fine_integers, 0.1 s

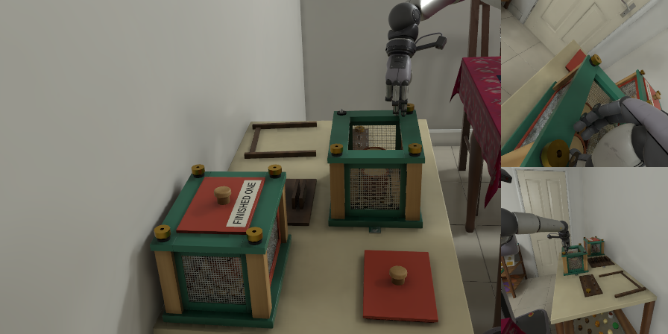R 430 -155 178, 0 0 -100, 43 90 0, 20, tips 10 29 102, 20 61 105, 5 62 105, -8 34 55. Base. Camera 826 1042 661, -3 -90 -44, -99 8 -9
43047,-15533,17786,6936,30596,-15,2001,954,2893,10181,2023,6122,10538,491,6186,10548,-807,3352,5500,0,0,0

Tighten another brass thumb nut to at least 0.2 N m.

41548,-16512,17603,6917,30627,-38,3420,854,1393,10481,2026,6116,10540,487,6221,10539,-809,3336,5440,-19,-15,-4
